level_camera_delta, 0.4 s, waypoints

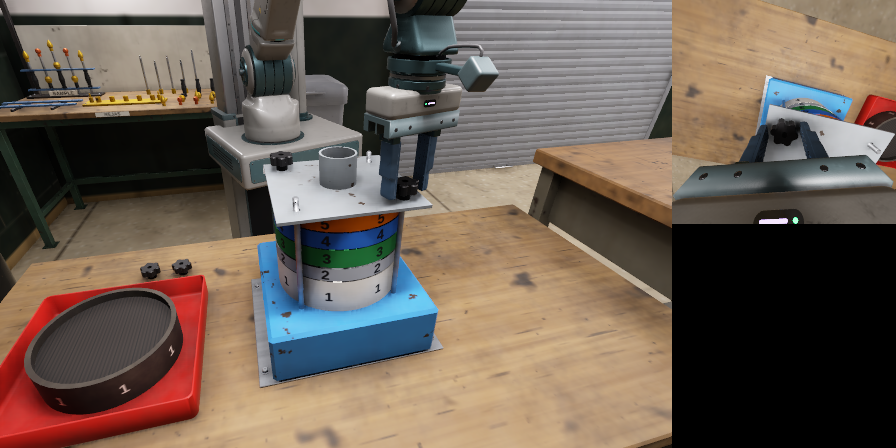R 91 189 435, -1 100 -1, -84 -1 -55, 45. Base. Camera 461, 0 50 87, 100 -1 0

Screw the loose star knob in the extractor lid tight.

R500500499501396500500 B500500500
